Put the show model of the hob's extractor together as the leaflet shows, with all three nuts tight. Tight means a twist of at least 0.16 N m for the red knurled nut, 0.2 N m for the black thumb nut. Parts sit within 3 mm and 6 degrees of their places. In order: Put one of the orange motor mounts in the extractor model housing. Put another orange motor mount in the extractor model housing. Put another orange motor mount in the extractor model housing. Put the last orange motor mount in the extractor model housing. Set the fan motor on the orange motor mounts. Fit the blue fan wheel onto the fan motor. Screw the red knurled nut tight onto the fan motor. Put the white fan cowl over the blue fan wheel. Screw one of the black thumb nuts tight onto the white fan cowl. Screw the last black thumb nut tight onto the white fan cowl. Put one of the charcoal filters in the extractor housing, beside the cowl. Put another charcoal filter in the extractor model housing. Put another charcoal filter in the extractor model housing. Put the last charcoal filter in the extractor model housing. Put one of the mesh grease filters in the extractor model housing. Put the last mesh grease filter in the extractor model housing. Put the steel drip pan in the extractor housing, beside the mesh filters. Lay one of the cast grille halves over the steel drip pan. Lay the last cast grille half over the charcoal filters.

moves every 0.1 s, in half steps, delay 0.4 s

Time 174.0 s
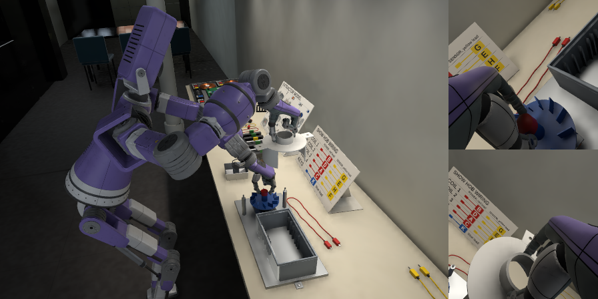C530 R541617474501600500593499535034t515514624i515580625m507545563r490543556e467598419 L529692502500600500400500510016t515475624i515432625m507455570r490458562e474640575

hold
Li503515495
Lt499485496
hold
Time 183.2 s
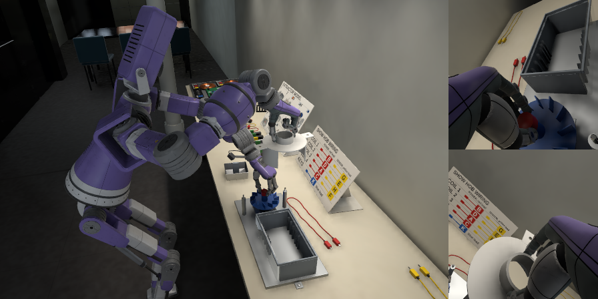C530 R541617474501600500593499535034t515514624i515580625m507545563r490543556e467598419 L528692503501600500421500561020t518470624i524434625m505436625r490457556e474637584

Lt498507500m501492500r500501505
Rt502519497i501482498 Lt497505500m501495500r500501505
Lr500501506
Lr500501505
Lr500501504
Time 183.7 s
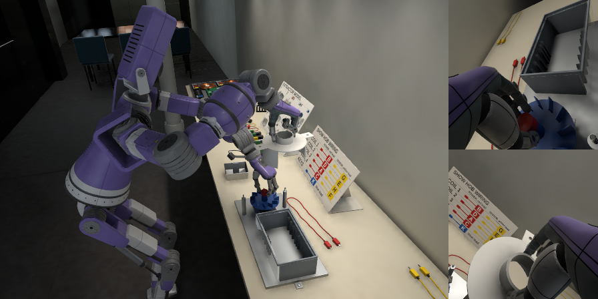C530 R541617474501600500593499535034t515514624i515580625m507545563r490543556e467598419 L528692503501600500421500562031t518475624i524429625m505430625r490458557e474637584

hold
hold
L499480502t499501500i500499500r500500501
R499502502 L499458509
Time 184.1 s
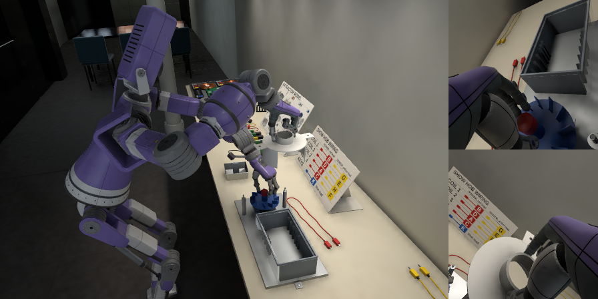C530 R541617474501600500593499535033t516514624i515580626m507545563r490543556e467598419 L528692503501600500421500562037t516479624i524427625m506427625r490459564e474637584

R496514509500502500500 L495446538500494500500e502470538
R491532520500504500500 L489446571499488502500e494468567
R485554536500506500500 L486444593499484502500e486468586
R479570547500506500500 L485444600499484502500
R477582553500508500500 L484444602502484501500
